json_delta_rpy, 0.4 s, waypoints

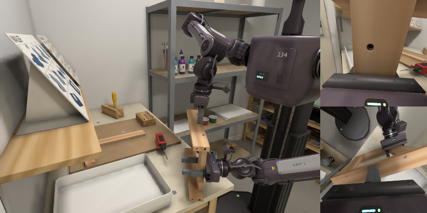R 447 -51 252, 0 -1 -100, 71 70 0, 0. L 556 11 110, 86 -51 0, -51 -86 0, 59. Base. Camera 890 482 574, -41 -84 -36, -90 44 -1

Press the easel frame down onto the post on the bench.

{"right": {"position": {"x": -0.7, "y": 0.6, "z": -17.2}, "rotation": {"roll": 0.1, "pitch": 0.3, "yaw": 0.1}, "grip": 0.01}, "left": {"position": {"x": -1.0, "y": -0.9, "z": -1.3}, "rotation": {"roll": -0.2, "pitch": 0.2, "yaw": 0.0}, "grip": 0.45}, "base": {"forward": -0.1, "left": 0.0, "turn_left": 0.0}}
